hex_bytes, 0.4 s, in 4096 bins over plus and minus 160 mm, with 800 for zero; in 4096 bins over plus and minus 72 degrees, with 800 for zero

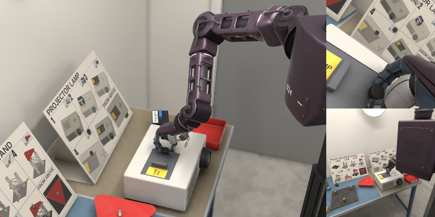R 27 1002 1222, 0 100 0, -89 0 46, 22, tips 13 22 105, 20 56 105, 5 56 106, -8 34 55, -18 33 50. Base. Camera 1926, 1 57 82, 100 -2 0

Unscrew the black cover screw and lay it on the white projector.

8058087F77F67FE3FAFA08309AE7227E27477AE7F372278E8018097E28088027DA800800800
